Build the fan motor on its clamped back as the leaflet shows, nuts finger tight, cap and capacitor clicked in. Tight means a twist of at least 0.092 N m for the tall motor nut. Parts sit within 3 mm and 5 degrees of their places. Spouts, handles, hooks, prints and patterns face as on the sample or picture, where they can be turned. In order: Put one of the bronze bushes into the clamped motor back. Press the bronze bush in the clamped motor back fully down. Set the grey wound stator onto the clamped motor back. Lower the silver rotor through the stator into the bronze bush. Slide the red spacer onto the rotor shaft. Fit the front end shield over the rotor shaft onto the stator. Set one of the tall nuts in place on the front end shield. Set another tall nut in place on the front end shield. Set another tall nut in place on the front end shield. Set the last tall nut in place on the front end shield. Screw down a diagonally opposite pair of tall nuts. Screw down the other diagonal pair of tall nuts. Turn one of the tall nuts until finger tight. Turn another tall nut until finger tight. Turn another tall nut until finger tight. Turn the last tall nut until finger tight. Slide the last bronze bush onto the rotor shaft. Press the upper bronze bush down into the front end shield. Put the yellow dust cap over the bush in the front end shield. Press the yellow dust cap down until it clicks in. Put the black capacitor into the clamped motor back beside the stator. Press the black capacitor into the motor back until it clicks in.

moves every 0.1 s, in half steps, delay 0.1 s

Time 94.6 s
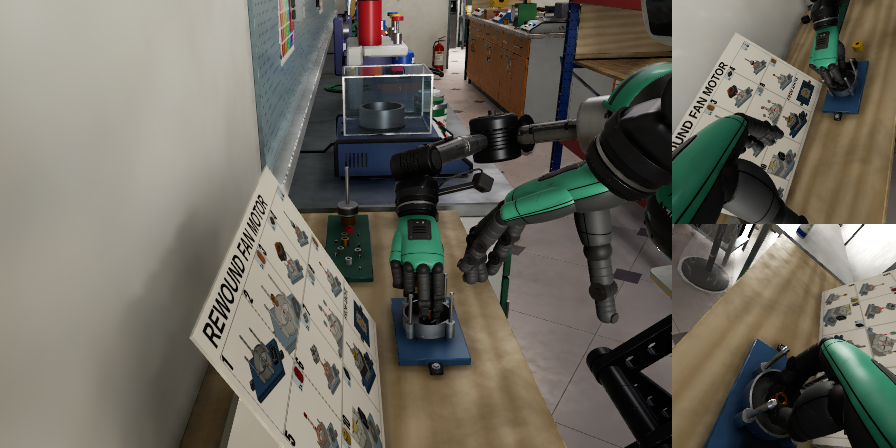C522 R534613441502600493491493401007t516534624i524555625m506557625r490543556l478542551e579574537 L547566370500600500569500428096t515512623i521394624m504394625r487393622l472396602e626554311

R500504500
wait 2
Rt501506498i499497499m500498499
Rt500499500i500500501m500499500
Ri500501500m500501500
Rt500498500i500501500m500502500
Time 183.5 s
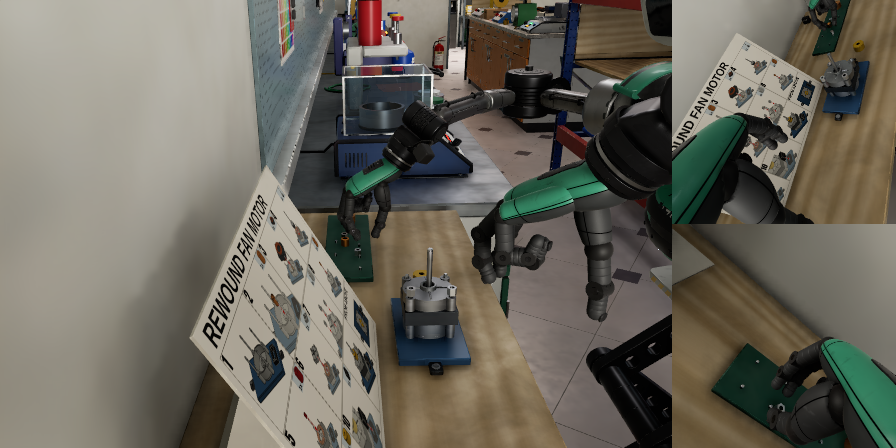C522 R512607498499600500400499499018t514530625i524564625m506563625r490540566l479539560e599556558 L547565370500600500569500428086t515504624i524403625m506403625r490460566l478461559e626553311

R484532534500522500500
R492518517500512500500
hold
R500500500
hold
hold
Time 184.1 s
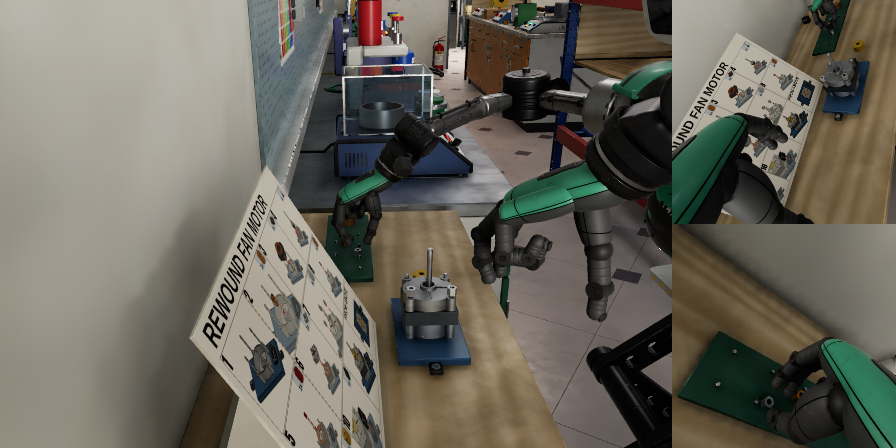C522 R510612504500600500401500514018t514530625i524564625m506563625r490540566l479539560e598557557 L547565370500600500569500428086t515504624i524403625m506403625r490460566l478461559e627553311

R502510498
R501520496
R501524496
R500520498
R500514500
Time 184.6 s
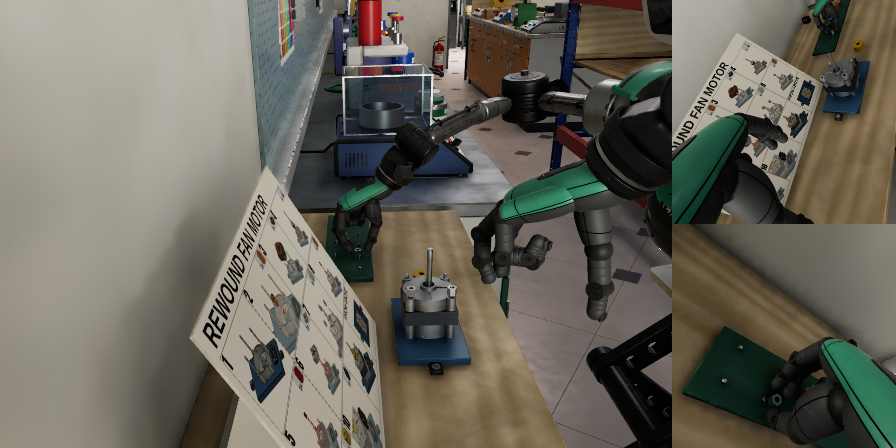C522 R510616504500600500401500513018t514530625i524564625m506563625r490540566l479539560e598558557 L547565370500600500569500428086t515504624i524403625m506403625r490460566l478461559e627553311

hold
hold
Rt501500500
Rt501504500i500497500m500497500
Rt501506500i500495500m500495500
Ri500495500m500495500
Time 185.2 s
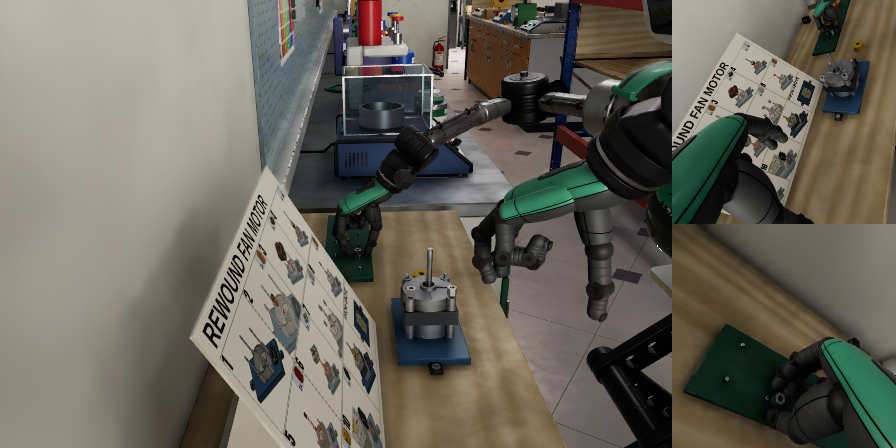C522 R510617504500600500401500513017t515531625i524562626m506562625r490540566l479539560e598559557 L547565370500600500569500428086t515504624i524403625m506403625r490460566l478461559e627553311

Rt500507500i500494500m500495500
Rt500507499i500494500m500495500
Rt500507499i500494500m500495500
Rt500505498i499498499m500499499
Rt501509497i499497498m500498498r500500499l500500499
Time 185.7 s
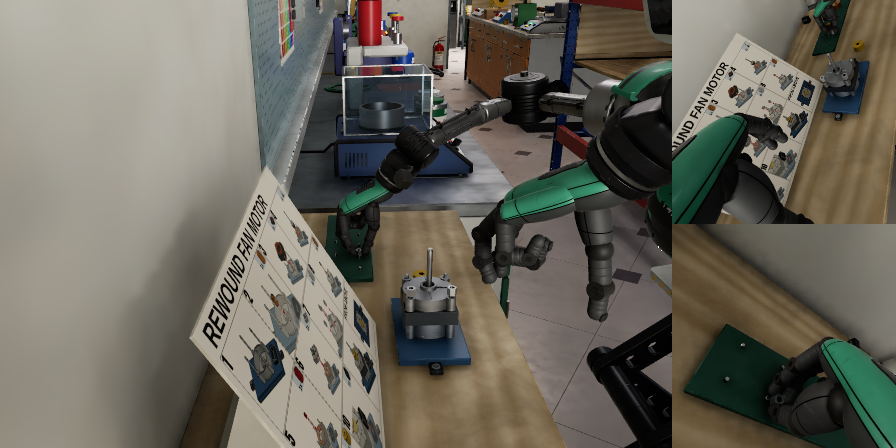C522 R510617504500600500401500513005t515536625i524556626m506556626r490540566l479539560e598559557 L547565370500600500569500428086t515504624i524403625m506403625r490460566l478461559e627553311

Rt501512496i498497498m499496497r500500497l500500497
Rt501511497i499496498
Ri499495498r500500497
Rt501509497r500500497l501501498
hold
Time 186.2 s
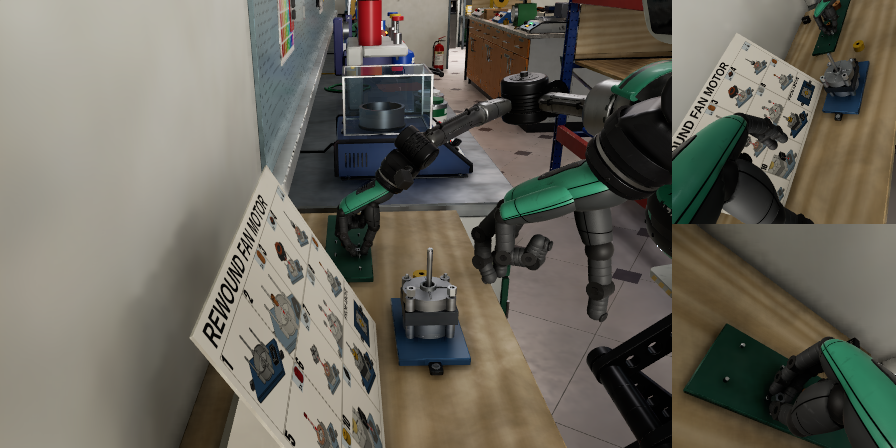C522 R510617504500600500401500513003t515538625i524556625m506556625r490540563l479539557e598559557 L547565370500600500569500428086t515504624i524403625m506403625r490460566l478461559e627553311

R498498500r500500497l501501498
Rr500500497l500500498
R500498500
Rr500501497l500500498
R502488500
